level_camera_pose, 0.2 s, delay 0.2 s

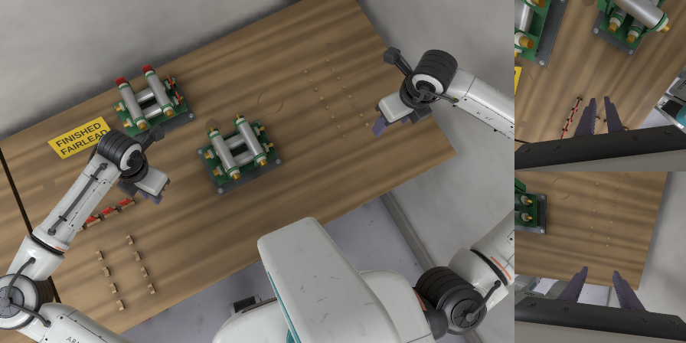R 303 949 347, 0 100 0, 89 0 46, 60. L -255 1016 192, 0 99 -15, 89 -7 -46, 20. Base. Camera 1128, 0 97 24, 100 1 0
R576737337500600500589500546060 L436754298500599485589493454020 B500500500

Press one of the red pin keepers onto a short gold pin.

L420756295499600492571496430020
